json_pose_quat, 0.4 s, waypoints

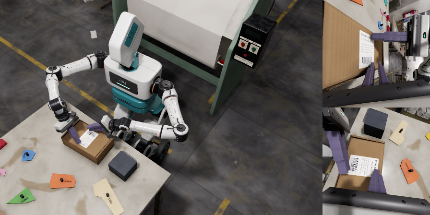R 548 -36 97, 8 43 -90, 100 0 9, 0. L 440 -34 99, 23 -83 -50, 12 -49 86, 12. Base. Camera 1090 759 1513, -56 -29 -78, -51 86 5
{"right": {"position": [0.548, -0.036, 0.097], "rotation": [0.124, -0.683, -0.696, -0.186], "gripper": 0.000}, "left": {"position": [0.440, -0.034, 0.099], "rotation": [0.493, 0.860, 0.113, 0.071], "gripper": 0.012}, "base": [0.000, 0.000, 0.000]}

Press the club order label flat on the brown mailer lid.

{"right": {"position": [0.548, -0.050, 0.122], "rotation": [0.121, -0.684, -0.696, -0.184], "gripper": 0.040}, "left": {"position": [0.438, -0.026, 0.115], "rotation": [0.467, 0.879, 0.053, 0.079], "gripper": 0.013}}
